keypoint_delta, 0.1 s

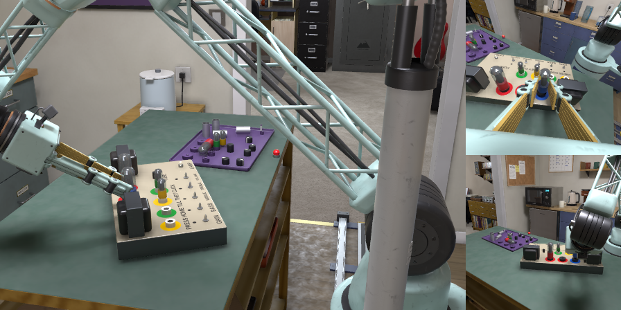R -256 477 1040, 79 58 22, 26 0 -96, 29. Base. Camera 595, 0 37 93, 100 1 0

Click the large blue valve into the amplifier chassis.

R500503500508500472492500528
